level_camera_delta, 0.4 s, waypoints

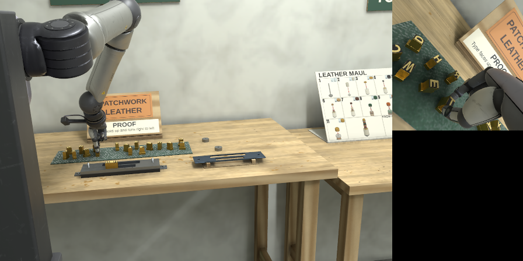R -342 408 1233, 0 100 0, -9 0 100, 4, tips 13 26 104, 14 50 105, 6 37 54, -8 34 48. Base. Camera 435, -1 28 96, 100 3 0

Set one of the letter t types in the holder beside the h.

R501466499500500500496t501511496i501490496m500501499r500502498
